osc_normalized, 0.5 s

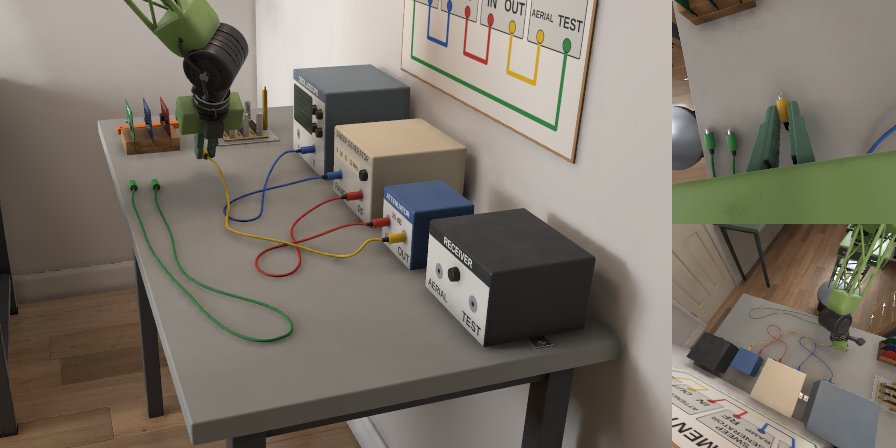R 909 229 841, -10 48 -87, 98 21 0, 12. Base. Camera 885 -1241 1344, 17 90 -40, 98 -18 2

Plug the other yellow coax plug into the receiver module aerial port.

[0.289, -0.613, 0.278, 0.003, 0.005, -0.491, 1.00, 0.000, 0.000, 0.000]
